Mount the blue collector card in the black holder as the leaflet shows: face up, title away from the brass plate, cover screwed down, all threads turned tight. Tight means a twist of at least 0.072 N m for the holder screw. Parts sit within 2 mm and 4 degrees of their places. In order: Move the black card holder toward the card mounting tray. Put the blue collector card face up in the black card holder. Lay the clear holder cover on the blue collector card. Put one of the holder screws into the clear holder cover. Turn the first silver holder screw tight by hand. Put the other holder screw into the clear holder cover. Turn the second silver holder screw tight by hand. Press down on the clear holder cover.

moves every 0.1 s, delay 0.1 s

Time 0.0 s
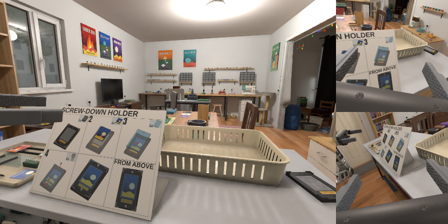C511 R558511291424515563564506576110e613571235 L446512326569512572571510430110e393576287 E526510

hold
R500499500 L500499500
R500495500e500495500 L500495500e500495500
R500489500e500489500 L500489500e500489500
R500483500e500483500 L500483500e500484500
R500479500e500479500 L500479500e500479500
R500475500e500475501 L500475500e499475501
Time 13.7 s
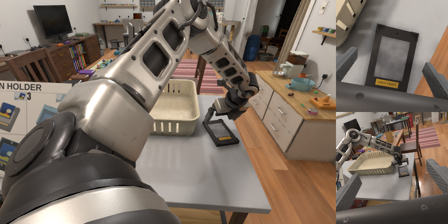C534 R586502244477515596597505522110e596561166 L553599386491590543598500520110e506505339 E563533

R500506500e500506500 Le498503499
hold
hold
hold
hold
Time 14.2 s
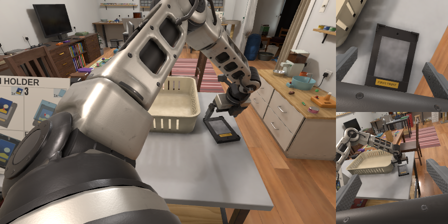C534 R586501244477515596597505522110e596561166 L553596386491590543598500520110e505503339 E563533

L501504500
L501508500e500507504
L502515499e500514507
L503520499e501518507
L503522499e502518506
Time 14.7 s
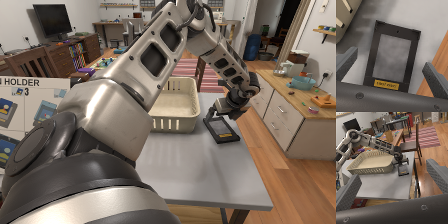C534 R586502244477515596597505522110e596561166 L553601386491590543598500520110e505506340 E563533

L502521499e501519507
L501516500e500516506
L500511501e499511504
L501506500e499506502
L500504500
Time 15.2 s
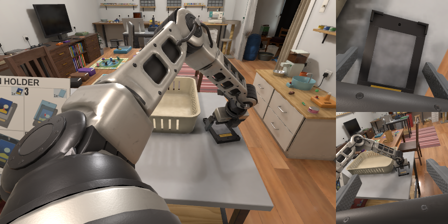C534 R586502244477515596597505522110e596561166 L554609386491590543598500520110e506515343 E563533

hold
hold
L500500500500500500460
L500500500500500500460
L500500500500500500460
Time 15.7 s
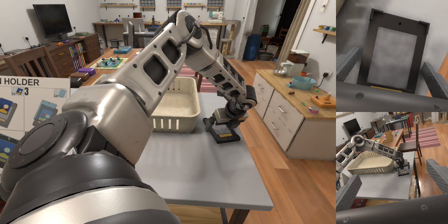C534 R586502244477515596597505522110e596561166 L554610386491590543598500520094e506516343 E563533

L500500500500500500490
L500500500500500500490
L500500500500500500490
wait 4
L500495500
L500488500
L500477500
L500466499
L500454499
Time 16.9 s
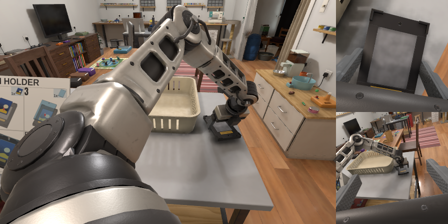C534 R586502244477515596597506522110e596561166 L554605386491590543598500520094e504513343 E563533

L499447499
L494444497500501500500
L488445494500503500500
L481446490499507500500e460479497
L476449486498512501500e451484498
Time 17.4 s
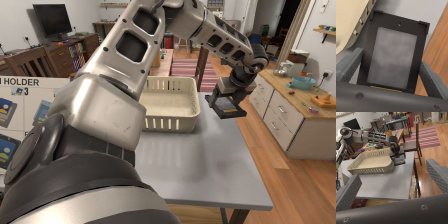C534 R586502244477515596597506522110e596561166 L552577384493590544598499518094e492499341 E563533

L474451484498518501500e445491498
L473451483498523500500e443498497
L472452483498525500500e443506496
L472452483499526500500e448513496
L472454482500526500500e455519497
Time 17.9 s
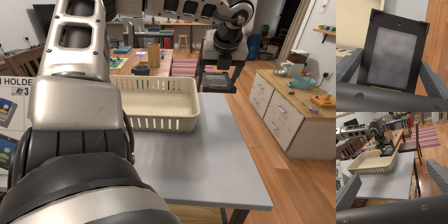C534 R586502244477515596597505522110e596561166 L538550376508591541598499483094e463496339 E563533

L473456482501525500500e462523498
L476463485502523500500e472523499
L480472488502520500500
L485484491502514500500
L491494494501509500500
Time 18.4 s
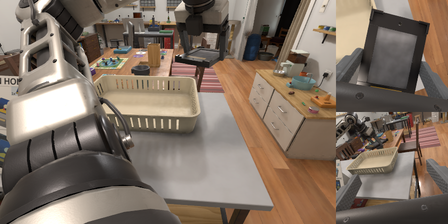C534 R586502244477515596597505522110e596561166 L524529367525590535582499442094e444507339 E563533

L496499498501504500500
hold
hold
hold
B497500499
B493500496
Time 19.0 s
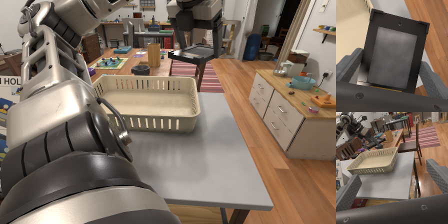C534 R586502244477515596597505522110e596561166 L522528366528590534577500436094e443512339 E563533

B488500493
B484500491
L500499499 B480500488
B475500485
B471501483
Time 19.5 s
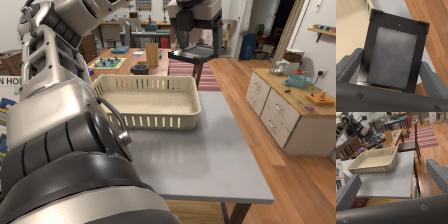C534 R586502244477515596597506522110e596561165 L522528366528590534577500436094e443512339 E563533

B466501481
B462501478
B459501476
L500499499 B455501473
B451501471
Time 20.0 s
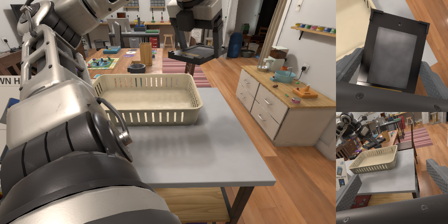C534 R586502244477515596597506522110e596561166 L522528366528590534577500436094e443511339 E563533

B447501469
B444502468
R500500499 B441502466
B439502464
B436502462
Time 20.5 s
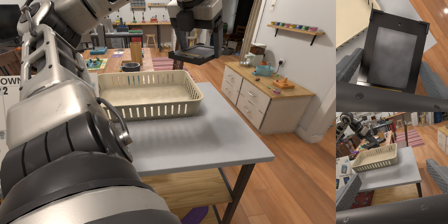C534 R586502244477515596597506522110e596561165 L522528366528590534577500436094e443511339 E563533

B434502461
B431503460
B430503459
L500500500 B428503458
B427503457
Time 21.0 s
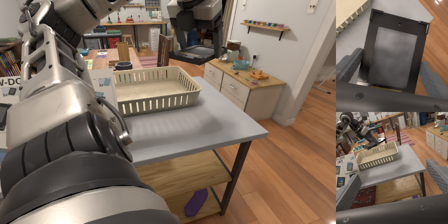C534 R586502244477515596597506522110e596561165 L522528366528590534577500436094e443511339 E563533

B426503456
B425503456
B424503456
B424503456
B425503456
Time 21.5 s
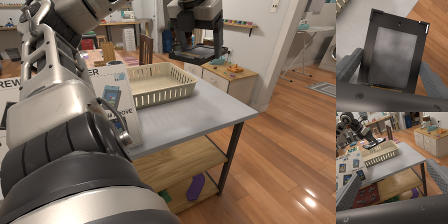C534 R586502244477515596597506522110e596561165 L522528366528590534577500436094e443511339 E563533

L500499500 B425503456
B426503456
B427503457
B428503458
B429503459
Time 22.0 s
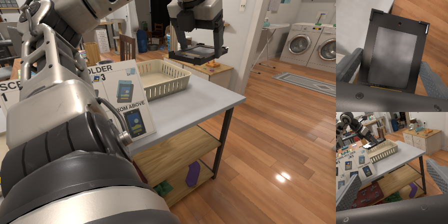C534 R586502244477515596597505522110e596561166 L522528366528589535577500436094e443511339 E563533

B431502460
B434502461
B436502462
B439502464
B441502465
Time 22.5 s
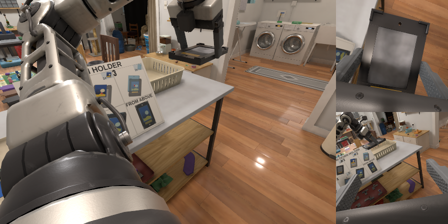C534 R586502244477515596597506522110e596561165 L522528366528589535577500436094e443511339 E563533

B444502467
B447502469
B451501472
R500500501 B455501474
L500500500 B459501476
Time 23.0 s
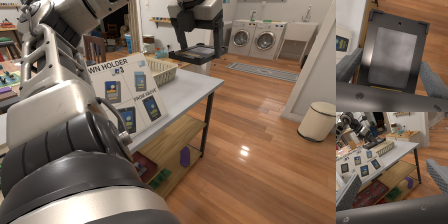C534 R586502244477515596597505522110e596561165 L522528366528589534577500436094e443511339 E563533

B463501478
B466500480
L500499500 B471500482
L499499500 B475500485
B480500488
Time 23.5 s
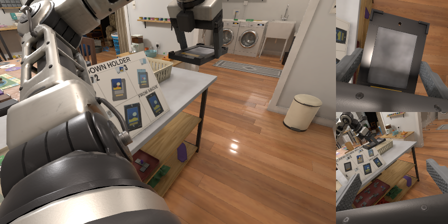C534 R586502244477515596597505522110e596561166 L522528366528589535577500436094e443511339 E563533

B484500491
B489500494
B493500496
B498500499
B500500504
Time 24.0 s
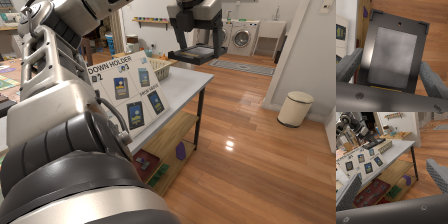C534 R586502244477515596597505522110e596561166 L522528366528589534577500436094e443512339 E563533

B500500511
B500500519
B500500526
R500500501 B500500532
L499500500 B500500538
